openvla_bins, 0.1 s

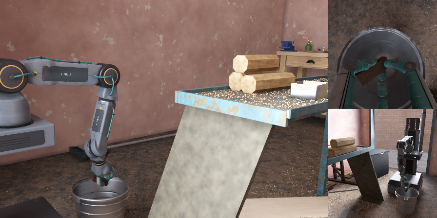R -287 342 1639, 3 70 72, 69 50 -52, 25, tips 0 -24 146, 11 7 142, -21 13 146. Camera 970, 3 -98 -20

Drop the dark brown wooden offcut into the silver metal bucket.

127 129 128 128 128 128 17 128 128 128 128 128 128 128 128 128
